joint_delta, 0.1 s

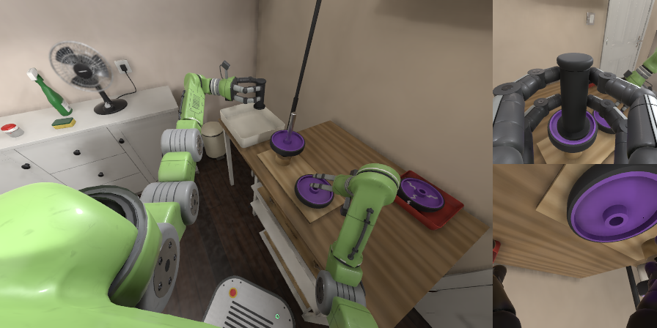R joints -7 7 25 116 60 -153 -22, 552 -157 116, 55 0 -84, -1 100 -1, 126, tips 19 -91 135, 18 92 135, -18 91 135, -18 -91 135. L joints 26 59 28 18 142 -131 63, 688 219 360, 19 -98 0, -98 -19 0, 25, tips 18 20 146, 18 -21 145, -18 -21 145, -18 20 145. Torso joints 571. Base. Camera 107 31 636, 61 25 -75, 38 -92 0

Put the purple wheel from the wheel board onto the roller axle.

R425473527500475486557500t500500500i500500499m500501500r500500500 L500500501500499501500485t500469483i500543474m500543474r500459476 B500500500
